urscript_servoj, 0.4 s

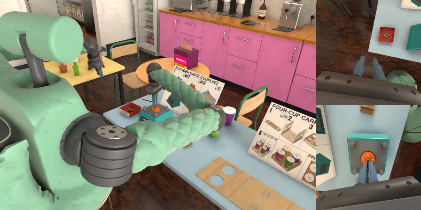R joints 74 5 -80 81 -108 95 154, 777 217 178, 0 0 -100, -99 -17 0, 4. L joints 122 84 -122 120 -105 79 26, 654 556 312, 28 14 -95, -17 -97 -20, 24. Torso joints 714. Base. Camera -211 -656 946, 65 56 -51, 65 -76 -1
servoj([1.2853, 0.0940, -1.3964, 1.4186, -1.8835, 1.6578, 2.6830]) # right
rq_move(245) # right
servoj([2.1243, 1.4668, -2.1291, 2.0984, -1.8266, 1.3837, 0.4523]) # left
rq_move(200) # left
set_torso([0.714])
set_base([0.000, 0.000, 0.0000])

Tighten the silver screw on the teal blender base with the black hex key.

servoj([1.3176, 0.1007, -1.4286, 1.4270, -1.8410, 1.6396, 2.2289]) # right
rq_move(255) # right
set_base([0.000, 0.000, 0.0004])
